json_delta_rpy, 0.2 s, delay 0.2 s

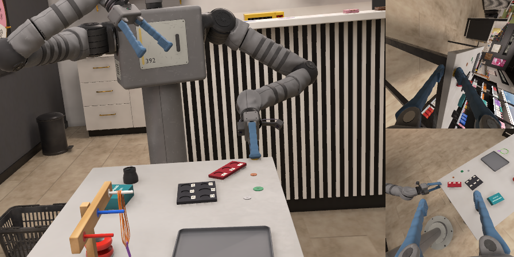R 421 -95 345, 49 47 -73, 70 -72 1, 124. L 528 156 -7, 82 -29 -50, 47 -17 86, 31. Camera 1830 -379 476, -93 25 -26, 28 96 -8

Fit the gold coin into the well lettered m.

{"right": {"position": {"x": -0.1, "y": 0.0, "z": 0.0}}, "left": {"position": {"x": -0.1, "y": 0.1, "z": 1.5}, "grip": 0.00}}
